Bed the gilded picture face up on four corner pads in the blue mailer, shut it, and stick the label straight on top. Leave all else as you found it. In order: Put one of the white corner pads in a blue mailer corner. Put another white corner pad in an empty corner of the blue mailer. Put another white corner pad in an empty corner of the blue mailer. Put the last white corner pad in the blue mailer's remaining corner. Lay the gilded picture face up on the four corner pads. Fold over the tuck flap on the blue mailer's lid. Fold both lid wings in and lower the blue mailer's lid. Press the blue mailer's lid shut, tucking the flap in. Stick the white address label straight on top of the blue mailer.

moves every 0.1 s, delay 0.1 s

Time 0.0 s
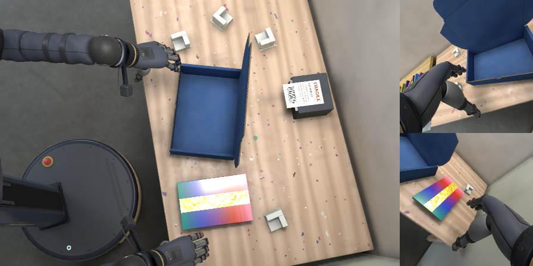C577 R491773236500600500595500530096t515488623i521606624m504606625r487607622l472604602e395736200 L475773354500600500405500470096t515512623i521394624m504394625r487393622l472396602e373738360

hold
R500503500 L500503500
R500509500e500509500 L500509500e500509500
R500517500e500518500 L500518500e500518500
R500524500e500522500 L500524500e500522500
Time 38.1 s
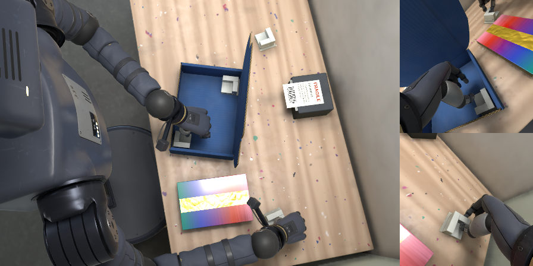C577 R566808250500600500593500537003t515534624i516560625m507545562r490542556l478542551e468754219 L501799314493600494401493511017t515475624i515431625m506457574r490460566l478461560e425755379

L505489544490490498500e482486534
L507488555489488498500t500502500e480482540
L510490555490489498500e483481536
L513492554491489498500e486481532
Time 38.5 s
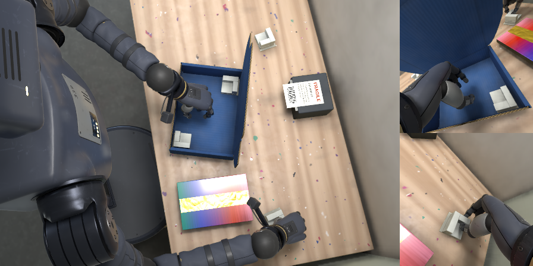C577 R566808250500600500593500537003t515534624i516560625m507545562r490542556l478542551e468754219 L504795331497598480400496499020t515478624i515429625m506457574r490460566l478461560e420750390

L515494552493490499500
L517495551494491499500
L519496550495491499500
L522497550496492499500
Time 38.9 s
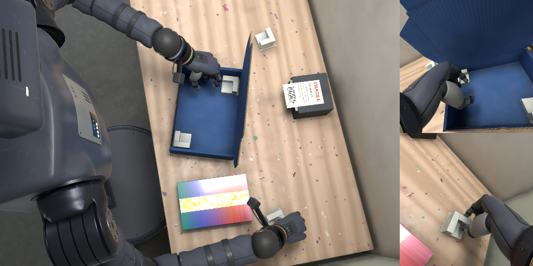C577 R566808250500600500593500537003t515534624i516560625m507545562r490542556l478542551e468754219 L511792353502595470401497485020t515478624i515429625m506457574r490460566l478461560e416742403

L525498549498493500500
L527499547499493500500
L529500544500494500500
L532502542501495500500
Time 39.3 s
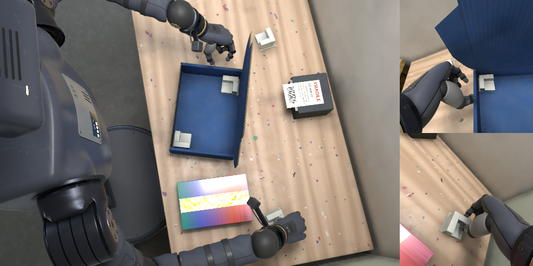C577 R566808250500600500593500537003t515534624i516560625m507545562r490542556l478542551e468754219 L522792374506594467403497474020t515478624i515429625m506457574r490460566l478461560e419737409

L535503540503495500500
L538504537504496500500
L540506534505497501500
L543508530506498501500
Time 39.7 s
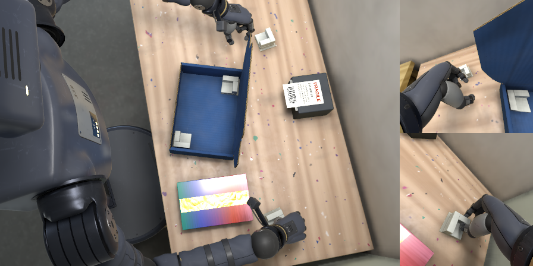C577 R566808250500600500593500537003t515534624i516560625m507545562r490542556l478542551e468754219 L538793391507595471405497468020t515478624i515429625m506457574r490460566l478461560e431735410

L545510525507498500500e546495487
L547512520506499500500
R500499500 L544514515504499500500
R500495500 L528510508
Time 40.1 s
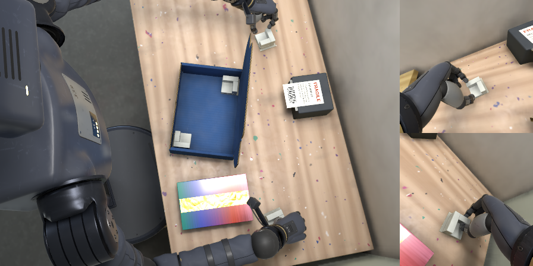C577 R566808250500600500593500537003t515534624i516560625m507545562r490542556l478542551e468754219 L558798401506597479406499466020t515478624i515429625m506457574r490460566l478461560e450733404

R498487500 L510504502502500499500
R486474502
R472464504
R463464507t502513496i502486495e471501494 L498499500500500500500
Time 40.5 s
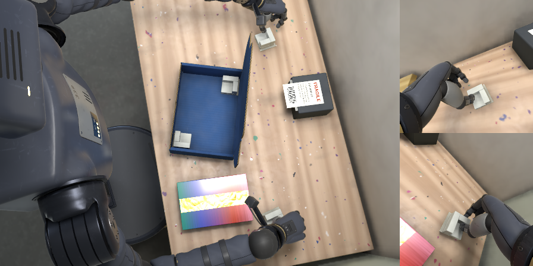C577 R563800251500600500593500537003t515534624i516560625m507545562r490542556l478542551e466754217 L563800402507598480406500466020t515478624i515429625m506457574r490460566l478461560e459731399

R460468510
R458471514
R458472516
R458474520501498502500
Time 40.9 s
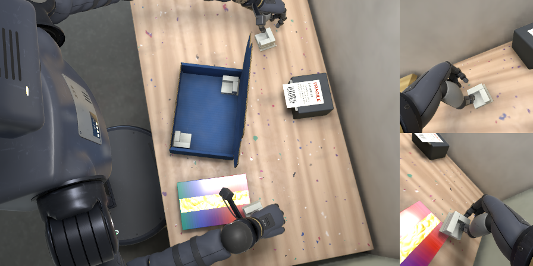C577 R545786256500600500593500537003t515534624i516560625m507545562r490542556l478542551e453754215 L562800402507598480406500466020t515478624i515429625m506457574r490460566l478461560e459731399

R459475523502496503500 L500500500
R460476525504493505500
R462478527506490507500
R465479531507489508500
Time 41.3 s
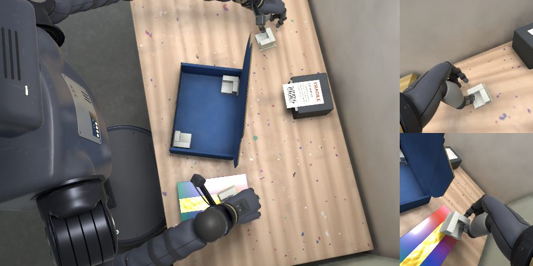C577 R528776266496600504590502543003t515534624i516560625m507545562r490542556l478542551e444753216 L562800402507598480406500466020t515478624i515429625m506457574r490460566l478461560e459731399

R466481534506488507500
R468482538506488506500e504505512
R471484540506488504500e505507517
R474487543506488503500e507508520
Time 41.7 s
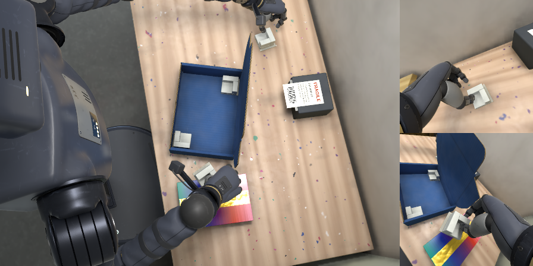C577 R513768281486598511581505558003t515534624i516560625m507545562r490542556l478542551e444754218 L562800402507598480406500466020t515478624i515429625m506457574r490460566l478461560e459731399

R477490546505488502500e511507520
R481492549505488501500e521505514
R484496550504487500500e526504514
R488501550503487500500e531503514
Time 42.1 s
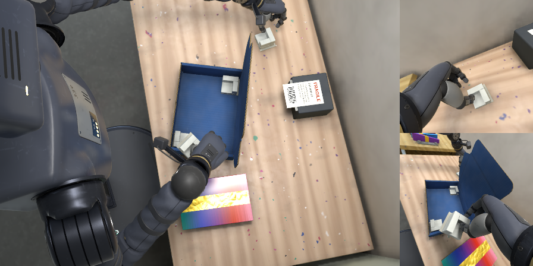C577 R504763302481597515569502572003t515534624i516560625m507545562r490542556l478542551e449757225 L562800402507598480406500466020t515478624i515429625m506457574r490460566l478461560e459732399

R491505552503488499500e536502514
R495510552503488497500e535501516
R499515551502488496500e534499519
R502520549501487496500e541494516
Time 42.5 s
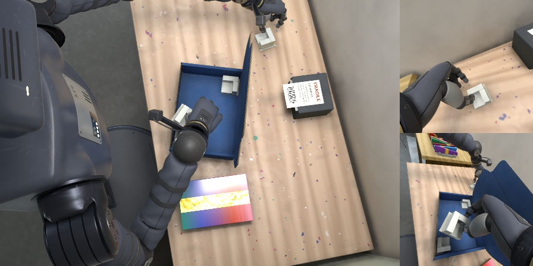C577 R501766324482597514554498584003t515534624i516560625m507545562r490542556l478542551e464758232 L562800402507598480406500466020t515478624i515429625m506457574r490460566l478461560e459732399

R504525547500487495500e543491516
R507531543500487494500e541489517
R508532537499488494500e529491519
R506521522500493496500e514495513
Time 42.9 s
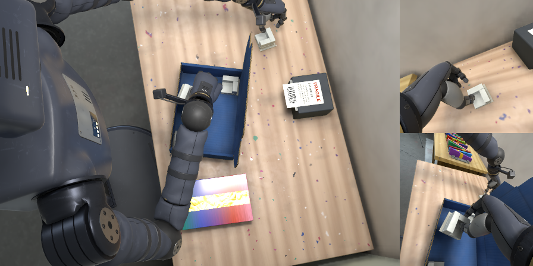C577 R503778343487599509536496593003t515534624i516560625m507545562r490542556l478542551e481755240 L562800402507598480406500466020t515478624i515429625m506457574r490460566l478461560e459732399

R503508508e503499505
R501501500501500500500
hold
hold
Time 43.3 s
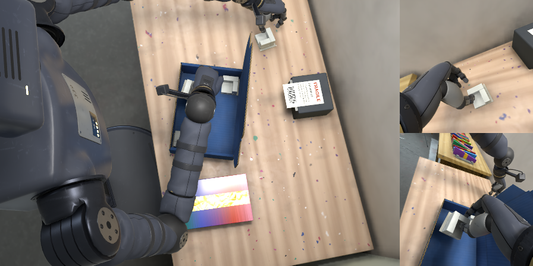C577 R504781347489599509532495595003t515534624i516560625m507545562r490542556l478542551e485754244 L562800402507598480406500466020t515478624i515429625m506457574r490460566l478461560e459732399

hold
hold
R500500501 L499500501
hold
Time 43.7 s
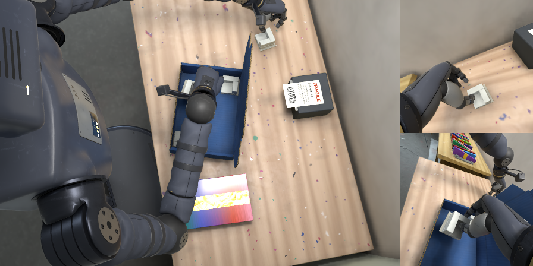C577 R504781347488599509532495594003t515534624i516560625m507545562r490542556l478542551e485754243 L562800402507598480406500466020t515478624i515429625m506457574r490460566l478461560e459732399

R500500500
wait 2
R503519511498494497500
R505538521496489493500
R505548520495486491500
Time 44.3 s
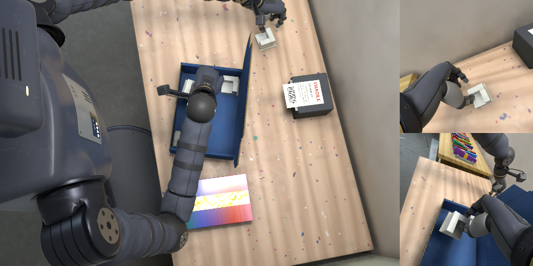C577 R505785348490599508529496596003t515534624i516560625m507545562r490542556l478542551e486753245 L562800402507598480406500466020t515478624i515429625m506457574r490460566l478461560e459732399

R503547513495487492500
R502530505497492495500
R501510501
hold
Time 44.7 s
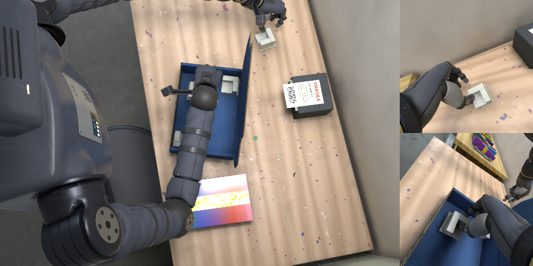C577 R507802354499600500512500599003t515534624i516560625m507545562r490542556l478542551e488752252 L562800403507598480406500466020t515478624i515429625m506457574r490460566l478461560e459732399

hold
R500500500
hold
R499502500500498500500 L500503500
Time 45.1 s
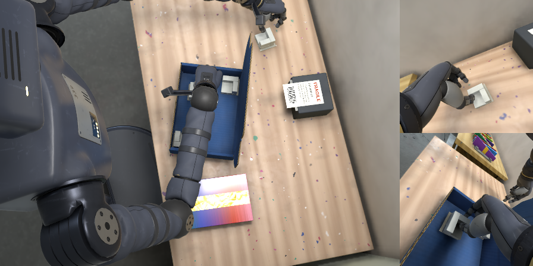C577 R507802354500600500512500599003t515534624i516560625m507545562r490542556l478542551e488752252 L562800402507598480406500466020t515478624i515429625m506457574r490460566l478461560e459732399

R498505501501496500500 L500509499
R498508502501495500500 L500514499
R497509502501495500500 L500516500500499500500
R497508501501496500500 L500515501
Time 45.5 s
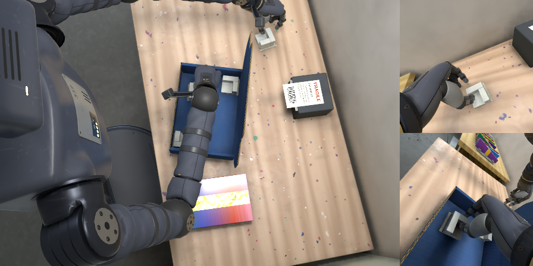C577 R506805355500600501508499600003t515534624i516560625m507545562r490542556l478542551e489751253 L562803402507598480406500466020t515478624i515429625m506457574r490460566l478461560e460732398

R499506501501498500500 L499512500
R500504500 L499507500
hold
hold
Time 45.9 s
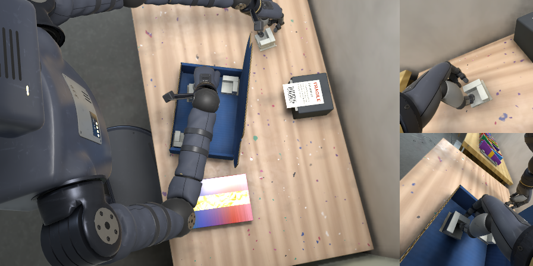C577 R506807355500600502504498600003t515534624i516560625m507545562r490542556l478542551e489751253 L562808402507598480406500465020t515478624i515429625m506457574r490460566l478461560e461733395

hold
L500500500
hold
R499500499
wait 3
R499500500t501507498i501493498 Lt500495500i499505500
R498500500t500499500i500499500
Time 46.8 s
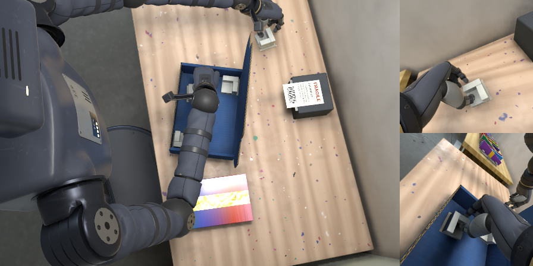C577 R505807355500600502504498600003t515534624i516560625m507545562r490542556l478542551e489751253 L562808402507598480406500465020t515478624i515429625m506457574r490460566l478461560e461733395

R498499500t500498500i500502500 Lt500495500i500505500
R498499500t500497500i500503500 Lt500496500i500506500
R499498500t500497500i499504500 Lt500496500i501506500
R500495500t500493500i499507500m500500502r500499502l500499501 Lt500496500i500506500
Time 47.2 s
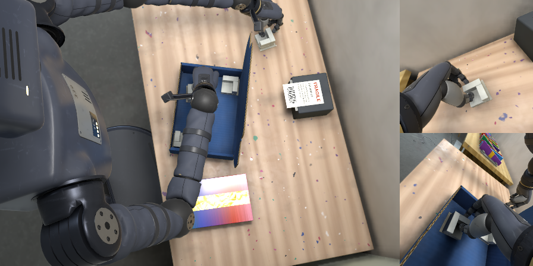C577 R505807355500600502504498600007t515532624i516562626m507545562r490542556l478542551e489752253 L562808402507598480406500465012t515472624i515434626m506457574r490460566l478461560e461733395

R500488498504501499500m500497504r500497503l501497503 Lt500496500i501506500
R499483494507502499500m500500505r500498506l500499504 Lt500496500i501505500
R498488481509503499500m500498505r500499504l500499503 Lt500500499i500502500
R497497471510503499500m500500507r500500503l500501504 Lt501495498i501506497m500500499r500500499l501500499
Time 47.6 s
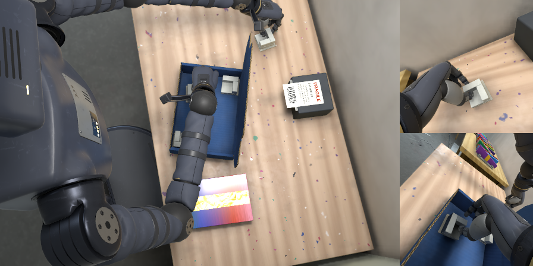C577 R504803354501600507505493600016t515525624i515569626m507543566r490540559l479540553e488752249 L562808403507598480406500465005t515469625i516440626m506457574r490460566l478461560e461733395

R496508471511503500500r500500502l501499504 Lt501489497i502511496m500500497r500500497l501500497
R497515479510503500500m500501504r500500502l501499504 Lt501485496i502514495
R497518491508503499500r500500502 Li502512496m500500497r500500497
R496516501506502499500m499500502r500500502 Li502513495m500500497r500500497l501499497
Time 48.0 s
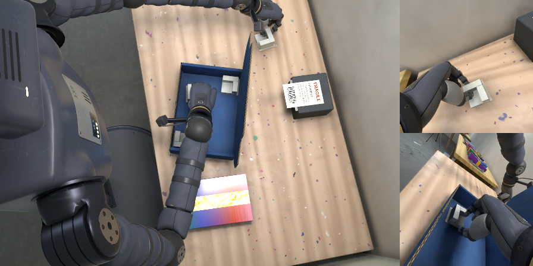C577 R503805344502598522510478597017t515525624i515569626m507543573r490540563l479539558e483754233 L562808402507598480406500465004t515468624i516442625m506457572r490460564l479461557e461733395

R493510512r500500502 Lm500500497r500500497
R492504519 Lm500500497r500500497
R491501522 Lt502486496m500500497r500500497l500500498
R490501521
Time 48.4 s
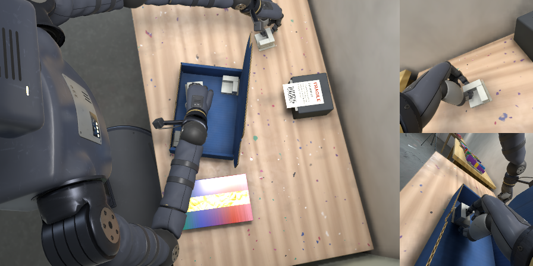C577 R501809348503596527511472595016t515525624i515569626m506543574r490540565l479539559e479755236 L562808402507598480406500465004t515468624i516442625m507457568r490460561l479460555e461733395

R491501517 Lm500500497r500499497l500500498
R492500512
R496500507
R499500504 Lm500499498r499499499l500499499
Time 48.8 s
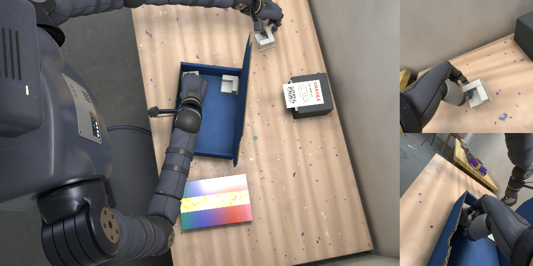C577 R497809355503596527511473596016t515525624i515569626m506543574r490540566l479539559e476756243 L562808403507598480406500465004t515468624i516442625m507456565r491460558l479460552e461733395

R498499501
R497499498
R500498496 Lr500499499l500499499
R505494495
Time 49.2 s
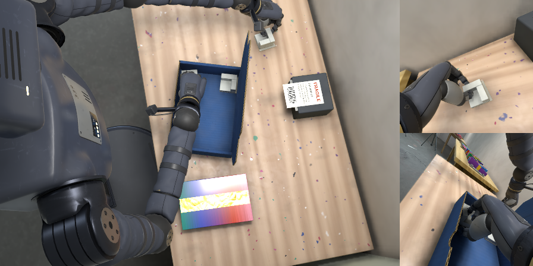C577 R496809356503596527511473596016t515525624i515569626m506543574r490540566l479539559e475757243 L562808402507598480406500465004t515468624i516442625m507455563r490459557l479459552e461733395

R507481494
R507472493
R504479495
hold
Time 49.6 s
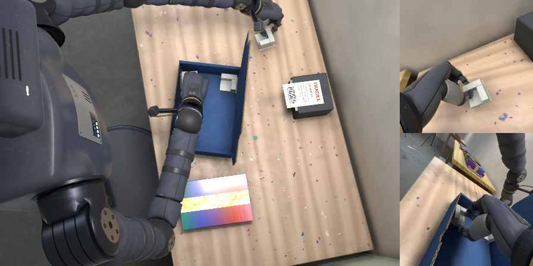C577 R498802354503596527511473596016t515525624i515569626m506543574r490540566l479539559e477756240 L562808402507598480406500465004t515468624i516442625m507455563r490458556l478458551e461733395

hold
R500500500
R500501500
R499507501
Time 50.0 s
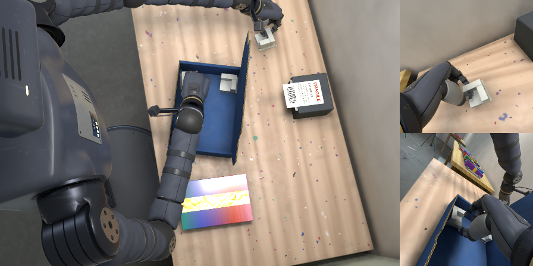C577 R499800353503596527511473596016t515525624i515569626m506543574r490540566l479539559e478756240 L562808403507598480406500465004t515468624i516442625m507455563r490458556l478458551e461733395

R497514502
R497518502
R498519502501501500500
R498513498
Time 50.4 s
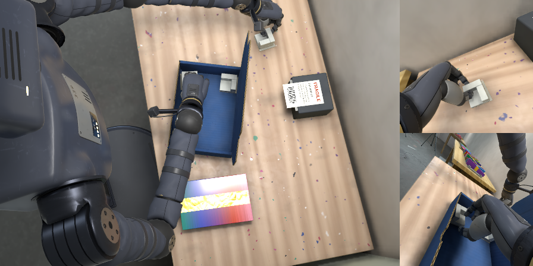C577 R498805354503596527511473596016t515525624i515569626m506543574r490540566l479539559e477756241 L562808402507598480406500465004t515468624i516442625m507455563r490458556l478458551e461733395

R496506493
R493501493
R490500496
R495500501
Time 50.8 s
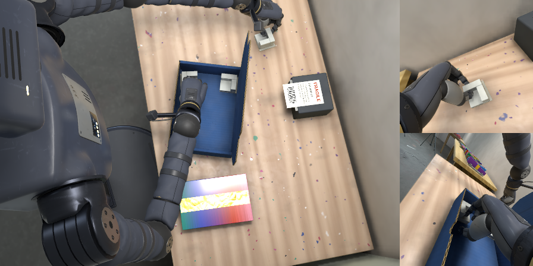C577 R496809352504596528512472595016t515525624i515569626m506543574r490540566l479539559e475757239 L562808402507598480406500465004t515468624i516442625m507455563r490458556l478458551e461733395

R503501507
R504501513
R500501516
R499500513
